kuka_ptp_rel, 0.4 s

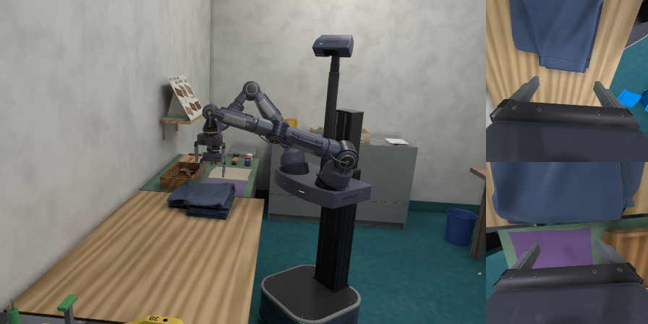R joints 30 30 3 101 -13 38 -71, 448 -373 102, 13 16 -98, 79 -62 0, 110. L joints -32 82 44 6 -60 105 -95, 599 -119 263, 0 0 -100, -79 62 0, 110. Torso joints 554. Base. Camera 1374 1363 716, -52 -81 -26, -84 53 4

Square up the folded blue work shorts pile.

R: PTP_REL {A1 -0.55, A2 4.89, A3 -0.85, A4 -0.27, A5 -0.95, A6 -4.60, A7 1.16}
